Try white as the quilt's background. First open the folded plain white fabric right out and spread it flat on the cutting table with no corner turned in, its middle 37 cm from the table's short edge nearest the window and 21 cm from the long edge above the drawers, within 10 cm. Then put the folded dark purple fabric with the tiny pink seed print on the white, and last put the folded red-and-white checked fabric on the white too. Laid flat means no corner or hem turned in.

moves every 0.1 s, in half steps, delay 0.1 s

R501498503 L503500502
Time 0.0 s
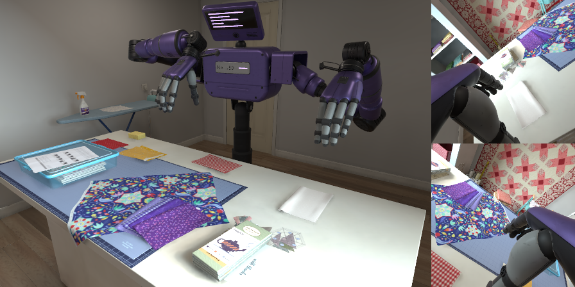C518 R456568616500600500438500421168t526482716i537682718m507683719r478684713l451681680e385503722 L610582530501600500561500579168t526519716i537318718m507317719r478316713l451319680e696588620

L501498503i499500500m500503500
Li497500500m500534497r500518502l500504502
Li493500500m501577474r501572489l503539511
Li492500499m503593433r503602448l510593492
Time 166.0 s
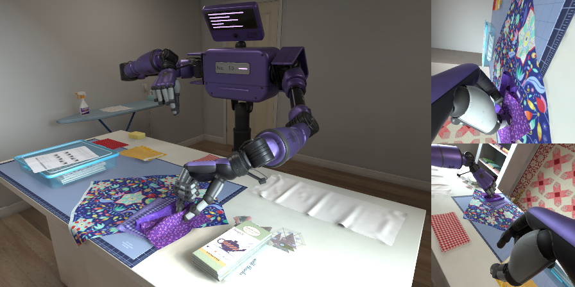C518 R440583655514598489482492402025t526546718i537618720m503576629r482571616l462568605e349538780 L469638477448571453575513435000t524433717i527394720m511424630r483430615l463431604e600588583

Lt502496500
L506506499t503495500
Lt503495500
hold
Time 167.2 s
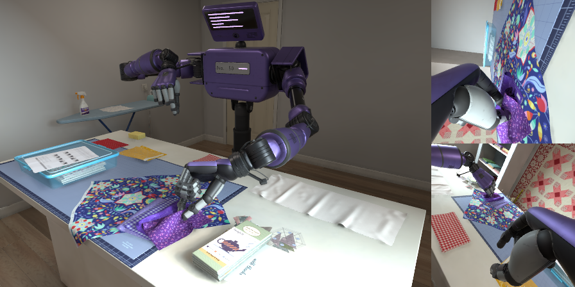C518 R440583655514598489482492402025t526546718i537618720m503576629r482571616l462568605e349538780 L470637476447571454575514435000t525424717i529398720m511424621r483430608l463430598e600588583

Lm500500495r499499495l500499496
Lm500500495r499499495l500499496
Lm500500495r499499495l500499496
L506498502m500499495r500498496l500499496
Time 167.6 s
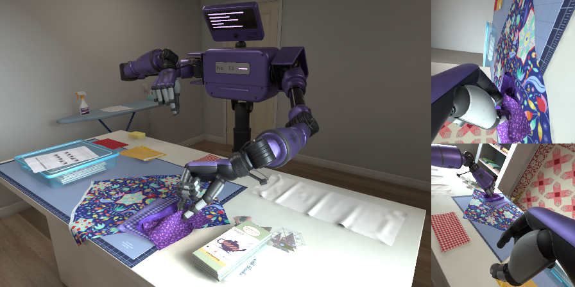C518 R440583655514598489482492402025t526546718i537618720m503576629r482571616l462568605e349538780 L470637476447571454575514435000t525424717i529398720m512423615r483429602l462429592e600588583

L506488502l500499497
L506478499m500498497r499497498l500499498
L504470501
L503468502r499498499
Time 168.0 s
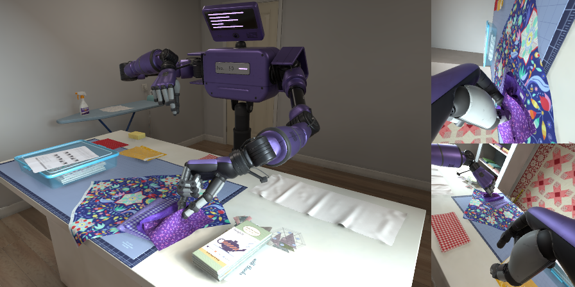C518 R440583655514598489482492402025t526546718i537618720m503576629r482571616l462568605e349538780 L470635476447571454575513436000t525424717i529398720m512422610r482426598l461427589e601587582

L502472504
L502472501
L502472501
L501478503
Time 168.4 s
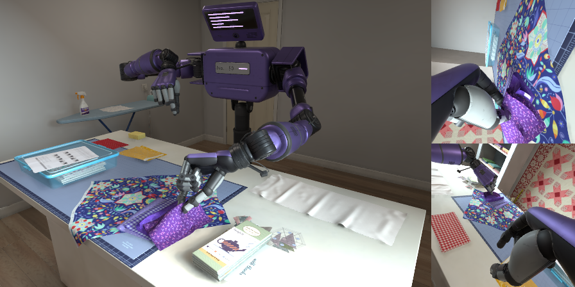C518 R440583655514598489482492402025t526546718i537618720m503576629r482571616l462568605e349538780 L470629476448572454575513436000t525424717i529398720m512421609r482425598l461427589e601585581

L502490504
hold
hold
hold
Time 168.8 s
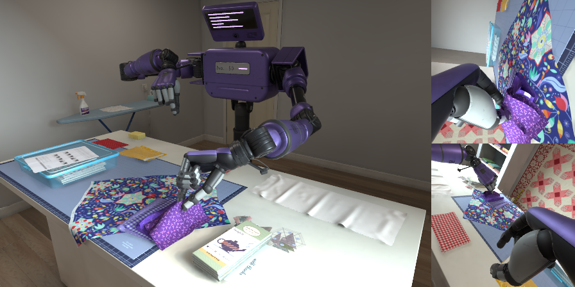C518 R440583655514598489482492402025t526546718i537618720m503576629r482571616l462568605e349538780 L470628476448572454575513436000t525424717i529398720m512421609r482425598l461427589e602584581

hold
Rr501500500
L502498504
hold
hold
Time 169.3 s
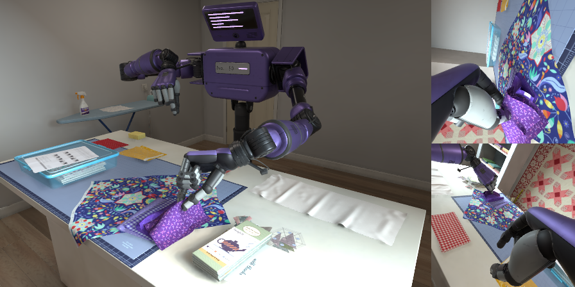C518 R440583655514598489482492402025t526546718i537618720m503576629r482571616l462568604e349538780 L470628476448572454575513435000t525424717i529398720m512421609r482425598l461427589e602585581

Rr499500500
hold
L503504502
L503518502499500497500
L503532502
L501534503498498496500
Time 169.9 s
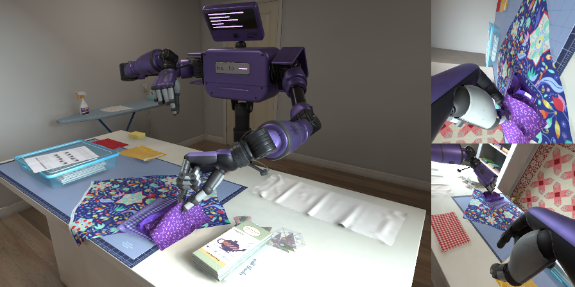C518 R440583655514598489482492402025t526546718i537618720m503576629r482571616l462568605e349538780 L470630476448572454575513435000t525424717i529398720m512421609r482425598l461427589e601585581

L502530504
R503498502 L502516504
L505510503498498499500
L503510502
